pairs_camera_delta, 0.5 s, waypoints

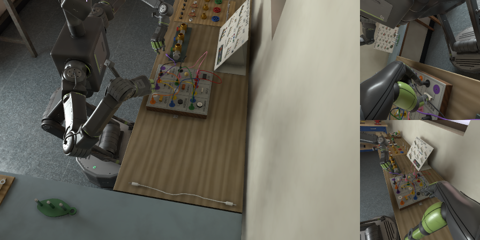R -178 -126 1158, -31 18 94, 81 -47 35, 96, tips 15 -12 123, 21 106 124, 4 106 125, -13 107 122, -28 104 102. L -109 -398 1652, 25 77 59, 70 -57 44, 12, tips 15 -28 124, 15 -66 125, 7 -44 74, -10 -41 65, -21 -39 59. Base. Camera 1247, 2 -59 -81

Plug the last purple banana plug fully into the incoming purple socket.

R: position x=+0 y=+0 z=+0 thumb thumb_x=+0 thumb_y=+0 thumb_z=+0 index index_x=+0 index_y=+0 index_z=+0 | L: position x=+10 y=-46 z=+33 rotation rx=+17.5 ry=-8.8 rz=+8.2 grip=+1 thumb thumb_x=+0 thumb_y=-1 thumb_z=+0 index index_x=+0 index_y=+0 index_z=+1 middle middle_x=+0 middle_y=+0 middle_z=+0 ring ring_x=+0 ring_y=+0 ring_z=+0 little little_x=+0 little_y=+0 little_z=+0 | base forward=+0 left=+0 turn_left=+0.0
